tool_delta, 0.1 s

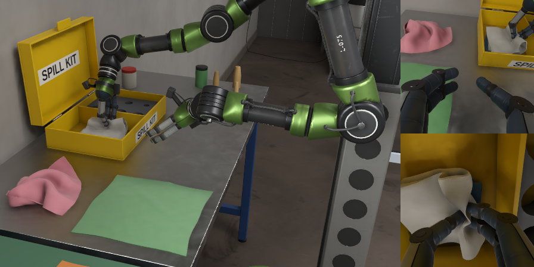R -281 656 1452, 0 100 0, 27 0 96, 0, tips 0 -10 145, 12 5 146, -12 3 146. L -101 576 1210, -76 62 21, 27 0 96, 26, tips 0 22 146, 12 -21 147, -12 -21 147. Base. Camera 713, 2 43 90, 100 -4 0

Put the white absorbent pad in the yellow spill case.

R500499502500500500500t500523487i500482490m500483490 L500500500500500500501t500501500i500500500m500500500 B500500500
